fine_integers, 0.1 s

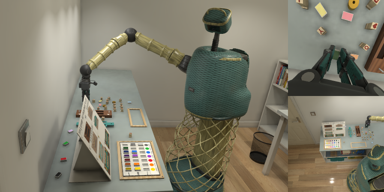R 813 -488 53, 0 0 -100, 47 88 0, 18. Base. Camera 1333 1163 799, -50 -78 -37, -86 50 9
81291,-48819,5309,-7533,-30484,-65,1808,0,0,0

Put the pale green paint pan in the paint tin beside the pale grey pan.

80917,-46346,8080,-7394,-30518,-74,0,-5,1,-4
